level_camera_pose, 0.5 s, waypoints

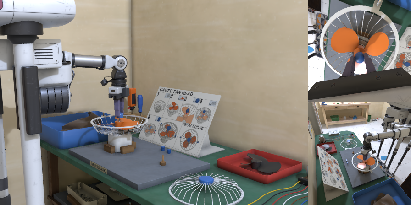R -155 335 1660, 1 100 0, 36 0 93, 27. Base. Camera 530, 0 17 99, 100 0 0
R461584665501600500536500593027 B500500500

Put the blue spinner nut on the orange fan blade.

R461587665501600500582499557000
